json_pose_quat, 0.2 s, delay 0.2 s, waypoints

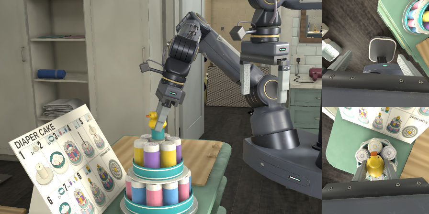R 542 -121 253, 32 -12 -94, -36 -93 0, 39. L 416 162 375, 0 0 -100, 0 -100 0, 110. Base. Camera 1102 884 576, -48 -85 -23, -87 50 -2
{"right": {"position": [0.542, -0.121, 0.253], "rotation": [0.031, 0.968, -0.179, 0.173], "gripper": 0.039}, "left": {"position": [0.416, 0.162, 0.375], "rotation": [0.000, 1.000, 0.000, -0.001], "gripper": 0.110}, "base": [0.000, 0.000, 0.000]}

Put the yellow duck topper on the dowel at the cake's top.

{"right": {"position": [0.542, -0.121, 0.250], "gripper": 0.055}, "left": {"position": [0.416, 0.161, 0.375], "rotation": [0.000, 1.000, 0.000, 0.000]}}
